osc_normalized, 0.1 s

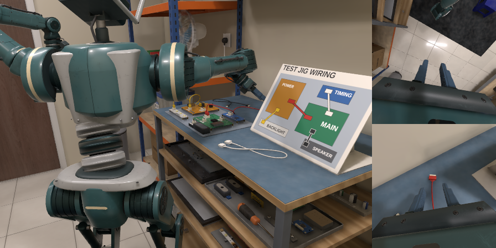R 548 -569 78, -6 -74 -67, -98 -9 19, 43. L 315 326 242, -1 0 -100, -71 70 1, 30. Base. Camera -809 -331 424, 94 10 -33, 9 -99 -4

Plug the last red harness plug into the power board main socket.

[0.018, -0.034, -0.023, 0.019, -0.088, -0.090, 0.22, 0.000, 0.000, 0.000, 0.000, 0.000, 0.000, 0.46, 0.000, 0.000, 0.000]
